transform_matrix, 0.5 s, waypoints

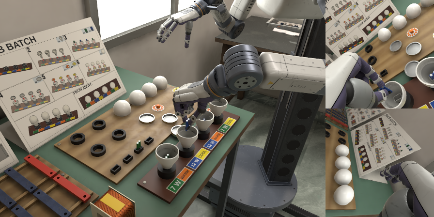R 449 29 988, 30 16 -94, 83 44 34, 96, tips 15 -12 123, 21 106 124, 4 106 125, -13 107 122, -28 104 102. L 422 475 940, 6 -4 -100, -82 56 -8, 0, tips 15 -39 124, 16 -57 125, 7 -45 63, -10 -43 55, -22 -42 51. Base. Camera 489 1061 1358, 0 -84 -55, -100 -1 1
right matrix: -0.470 0.830 0.299 0.449 0.883 0.443 0.157 0.029 -0.002 0.337 -0.941 0.988; gripper: 0.096; thumb: 0.015 -0.012 0.123; index: 0.021 0.106 0.124; middle: 0.004 0.106 0.125; ring: -0.013 0.107 0.122; little: -0.028 0.104 0.102
left matrix: -0.565 -0.823 0.063 0.422 -0.825 0.563 -0.045 0.475 0.001 -0.077 -0.997 0.940; gripper: 0.000; thumb: 0.015 -0.039 0.124; index: 0.016 -0.057 0.125; middle: 0.007 -0.045 0.063; ring: -0.010 -0.043 0.055; little: -0.022 -0.042 0.051
base: 0.000 0.000 0.000

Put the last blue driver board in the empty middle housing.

right matrix: -0.470 0.831 0.299 0.449 0.883 0.443 0.156 0.030 -0.003 0.337 -0.941 0.988
left matrix: -0.518 -0.850 0.100 0.420 -0.856 0.514 -0.066 0.477 0.004 -0.119 -0.993 0.898; thumb: 0.016 -0.050 0.120; index: 0.018 -0.047 0.121; ring: -0.010 -0.044 0.055; little: -0.021 -0.042 0.050
